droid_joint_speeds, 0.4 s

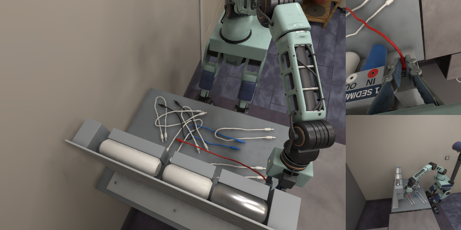R joints -29 52 -2 59 -10 51 32, 692 303 217, 35 0 -93, -2 100 0, 12. Torso joints 356. Base. Camera 858 149 948, -38 -30 -87, -40 90 -14

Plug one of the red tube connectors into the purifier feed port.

[-0.06, -0.17, -0.03, 0.31, -0.02, -0.14, 0.07, 1.00, 0.000, 0.001, 0.000, -0.001]
